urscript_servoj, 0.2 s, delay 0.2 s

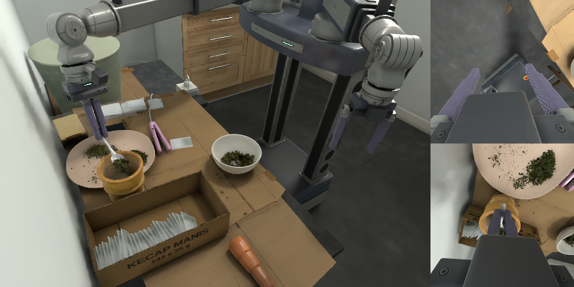R joints -20 197 232 12 -86 96, 830 164 182, 0 22 -98, -97 -23 -5, 5. L joints 52 2 22 0 -90 0, 311 506 177, 0 0 -100, 79 -62 0, 80. Torso joints 686. Camera 884 750 608, -42 -63 -65, -85 53 4
servoj([-0.3459, 0.197, 0.232, 0.2077, -1.4978, 1.6723]) # right
rq_move(238) # right
servoj([0.9098, 0.002, 0.022, 0.0009, -1.5685, -0.0036]) # left
rq_move(0) # left
set_torso([0.686])

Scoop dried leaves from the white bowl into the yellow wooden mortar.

servoj([-0.4750, 0.202, 0.237, -0.1832, -1.4973, 1.6576]) # right
rq_move(236) # right
